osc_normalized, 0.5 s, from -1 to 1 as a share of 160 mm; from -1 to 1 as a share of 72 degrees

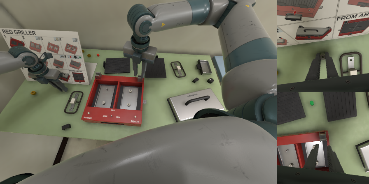R 447 -138 147, 0 1 -100, -62 -78 -1, 27. L 585 312 16, 0 0 -100, -39 -92 0, 16. Base. Camera 118 -22 586, 46 -15 -87, -32 -95 0

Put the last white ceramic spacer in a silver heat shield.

[0.002, 0.005, 0.004, -0.002, 0.003, -0.001, 0.58, 0.001, 0.005, -0.002, -0.002, 0.001, 0.000, 0.86, 0.000, 0.000, 0.000]
